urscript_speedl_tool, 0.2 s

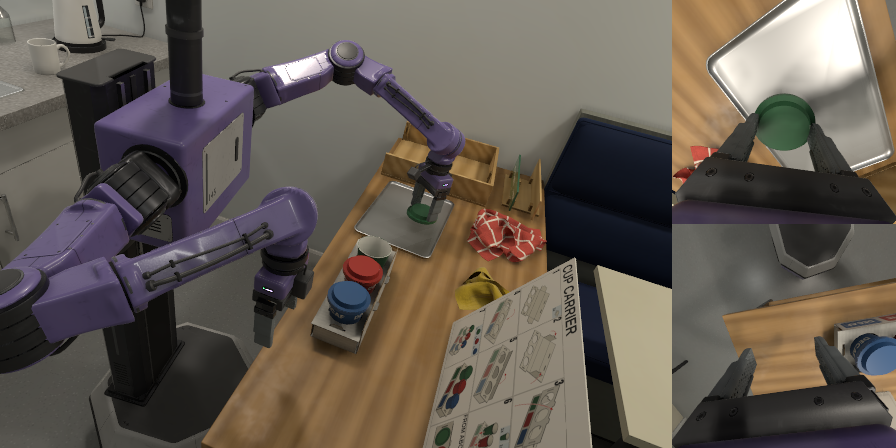R -8 576 523, 0 100 0, 34 0 94, 82. L 352 669 1063, 0 100 0, -42 0 91, 70. Base. Camera 739, 9 58 81, 99 -15 0

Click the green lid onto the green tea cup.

speedl(in_tool([0.000, 0.000, 0.000, 0.00, 0.00, 0.00]), a=5) # right
rq_move(33) # right
speedl(in_tool([0.180, -0.105, -0.067, 0.00, 0.00, 0.00]), a=5) # left
rq_move(74) # left
set_base([0.000, 0.000, 0.00])
